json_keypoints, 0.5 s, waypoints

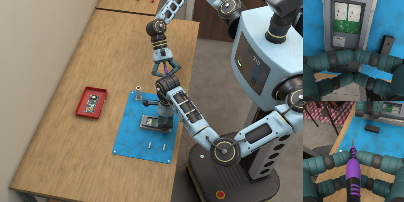R 349 -188 81, 1 75 -66, 98 -13 -13, 3, tips 18 -10 107, 19 9 108, -19 5 109, -19 -4 109. L 412 -35 19, 0 0 -100, -38 -93 0, 0, tips 19 6 109, 19 -7 109, -19 -7 109, -19 7 109. Base. Camera 707 680 1135, -19 -59 -79, -95 31 0
{"right": {"points": [348.0, -278.3, 160.2, 338.0, -187.0, 82.1, 360.5, -189.9, 79.2], "thumb": [18.2, -9.8, 107.1], "index": [18.6, 9.3, 107.6], "middle": [-18.6, 4.9, 108.7], "ring": [-18.6, -4.4, 108.9]}, "left": {"points": [411.6, -34.7, 139.0, 408.2, -43.8, 19.0, 415.7, -25.3, 19.1], "thumb": [18.6, 6.1, 109.0], "index": [18.6, -6.9, 108.9], "middle": [-18.6, -7.0, 108.9], "ring": [-18.6, 6.5, 108.9]}, "base": [0.0, 0.0, 0.000]}

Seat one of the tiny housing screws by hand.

{"right": {"points": [348.0, -279.1, 158.8, 339.4, -187.5, 81.0, 359.1, -190.0, 78.4], "thumb": [17.3, 0.1, 98.3], "index": [27.6, -5.7, 92.6], "middle": [-18.6, -13.1, 92.2], "ring": [-18.6, 13.6, 91.6]}, "left": {"points": [411.7, -33.8, 137.3, 408.4, -42.9, 17.3, 416.0, -24.4, 17.3], "thumb": [18.6, -5.0, 99.1], "index": [18.6, 9.9, 93.5], "middle": [-18.6, 9.8, 93.5], "ring": [-18.6, -10.2, 93.6]}}
